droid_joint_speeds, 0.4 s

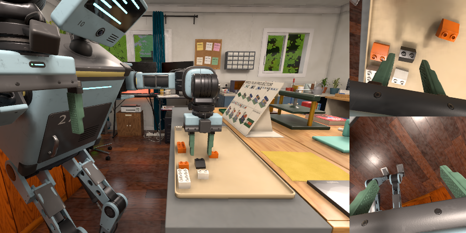R joints 150 65 -95 122 -68 101 -121, 404 -299 1002, -1 0 -100, 0 -100 0, 110. L joints 123 17 -91 82 91 -90 2, 562 57 859, 0 0 -100, 89 46 0, 45. Torso joints 331. Base. Camera 689 -438 1097, -39 89 -24, 91 41 1

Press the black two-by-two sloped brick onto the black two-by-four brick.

[0.00, 0.00, 0.00, 0.00, 0.00, 0.00, 0.00, 0.00, -0.04, 0.00, -0.02, 0.00, -0.03, 0.03, 0.02, 0.59, 0.000, 0.000, 0.000, 0.000]
